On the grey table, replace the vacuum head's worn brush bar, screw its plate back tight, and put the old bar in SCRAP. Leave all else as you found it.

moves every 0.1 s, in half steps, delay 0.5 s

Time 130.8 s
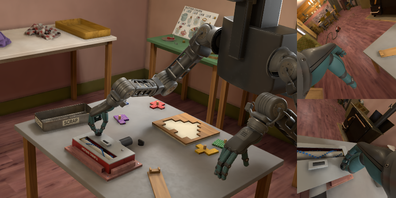C523 R458715655500600499400500495005t514537624i524556626m506557625r490544555e532686732 L576673522501600499584500554096t515512623i521394624m504394625r487393622e664676562

R501496502
R501494502
hold
hold
R500498500t501508498i499494498m500495498
R500500500t499500500i500499500m500499500
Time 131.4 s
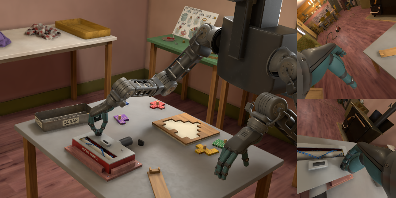C523 R458715655500600500400500495005t515537624i524557626m505557625r490544555e532686732 L576673522501600499584500554096t515512623i521394624m504394625r487393622e664677562

Rt500498500i500502500m500502500
R503498501t500496500i500505500m500504500
R503486501t500494500i500507500m500507500r500499502
R504474502500498500500r500497506
R519468505500492500500t501497500i500502500m501503500r500497506
R544474511500484500500m501500500r500498507
R574488519500476500500
R593500524500470500500r500500503
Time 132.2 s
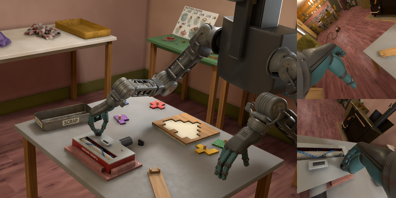C523 R458714656500600500400500495014t514532625i524562626m505561625r490543556e532685732 L576673522501600499584500554096t515512623i521394624m504394625r487393622e665676562

R603504525499466498500r500500502
R605504524499466498500
R602504523500466500500e536484581
R602508523502464499500
R595516523502464499500
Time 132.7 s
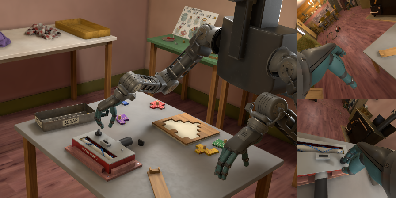C523 R471709659499600500402499480019t515530624i524564626m506564625r490540565e536686742 L576673522501600499584500554096t515512623i521394624m504394625r487393622e664676562

R583528518499464498500
R558548512499466498500
R535560507499470498500
R515556505500478500500
R505540501500486500500
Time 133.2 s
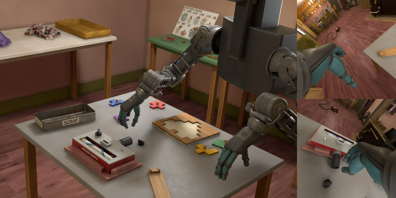C523 R496711665499600501412500452019t515530624i524564626m506564625r490540566e545682762 L576673522501600499584500554096t515512623i521394624m504394625r487393622e664677562

R500522500500492500500
hold
hold
hold
R500504500500496500500
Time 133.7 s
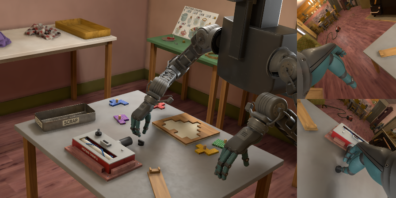C523 R505723667500600500426500433019t515530624i524564626m506564625r490540566e549678771 L576673522501600499584500554096t515512623i521394624m504394625r487393622e664677562

R501506502500488500500
R503512501500480500500
R503516501500476500500
R504520500499478498500
R503520501499486498500
R502520499500494500500
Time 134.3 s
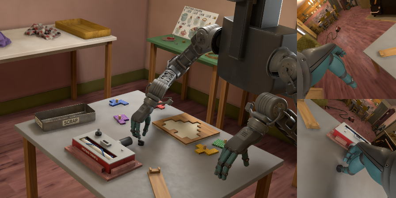C523 R505725667500600500428500431019t515530624i524564626m506564625r490540566e548677772 L576673522501600499584500554096t515512623i521394624m504394625r487393622e664677562

R502522499
R502516499
hold
hold
Rt500505500i500493500m500495500
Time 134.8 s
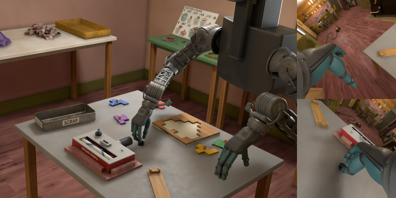C523 R505729667500600500440500420019t515530624i524564626m506564625r490540566e546674774 L576673522501600499584500554096t515512623i521394624m504394625r487393622e664677562

hold
Rt500505500i500493500m500494500
Ri500493500m500499500
Rt500502499i500494499m500498499
Rt500508498i499496498m500495498r500500499
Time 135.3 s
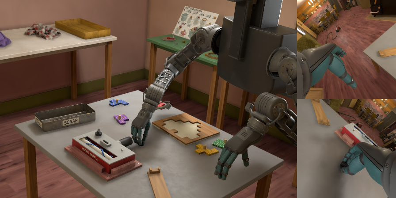C523 R506732667500600500440500420019t515530625i524564626m506564626r490540566e547674773 L576673522501600499584500554096t515512623i521394624m504394625r487393622e664677562

Rt501515495i498495497m499493497r500500497
Ri498495497
Rr500500497
Rr500500497
hold
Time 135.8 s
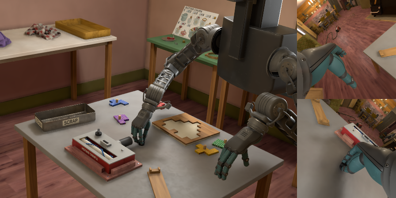C523 R506731667500600500440500420010t515532625i524554626m507559626r490540566e547674773 L576673522501600499584500554096t515512623i521394624m504394625r487393622e664677562

Rr500500497
hold
Rr500501497
R500494500
R500482500
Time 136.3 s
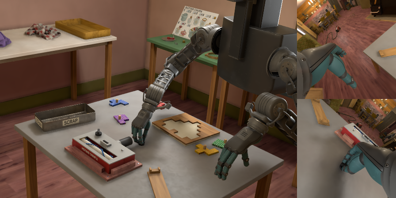C523 R506731667500600500440500420010t515533625i524555625m506560626r490540561e547674773 L576673522501600499584500554096t515512623i521394624m504394625r487393622e664677562

R498462501r500501498
R498444501500502500500
R496426498500506500500
R494414490500508500500
R485418471500508500500
